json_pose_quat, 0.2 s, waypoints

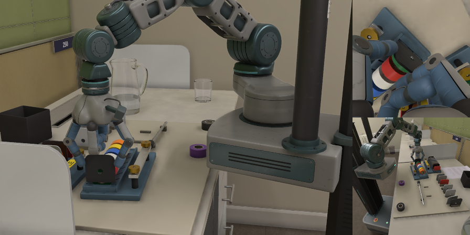R 365 300 103, 1 0 -100, 91 41 1, 65, tips 0 -41 157, -17 0 123, 0 43 158, 22 0 94. Base. Camera -241 1024 480, 47 -84 -29, -87 -48 -1
{"arm": {"position": [0.365, 0.300, 0.103], "rotation": [0.003, 0.544, 0.839, 0.002], "gripper": 0.065, "thumb": [0.000, -0.041, 0.157], "index": [-0.017, 0.000, 0.123], "middle": [0.000, 0.043, 0.158], "ring": [0.022, 0.000, 0.094]}, "base": [0.000, 0.000, 0.000]}

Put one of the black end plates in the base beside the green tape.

{"arm": {"position": [0.365, 0.300, 0.101], "rotation": [0.003, 0.548, 0.837, 0.002], "gripper": 0.050, "thumb": [0.000, -0.034, 0.155], "index": [-0.025, 0.000, 0.110], "middle": [0.000, 0.030, 0.154], "ring": [0.023, 0.000, 0.098]}}
